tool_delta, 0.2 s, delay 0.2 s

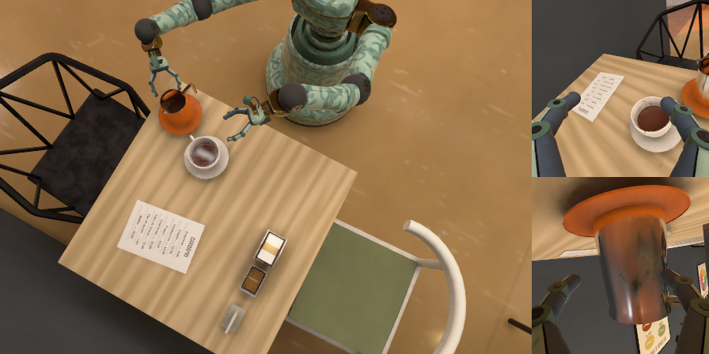R -293 1096 461, 28 42 -86, 96 -9 26, 60, tips 0 -36 97, 0 35 97. L -91 919 290, -89 32 -34, -19 42 89, 61, tips 0 36 97, 0 -35 97. Camera 1169, 0 98 18, 100 0 0

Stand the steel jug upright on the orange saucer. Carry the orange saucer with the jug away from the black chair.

R505490497502501521474t500509500i500481500 L481533518496500530473t500490500i500519500
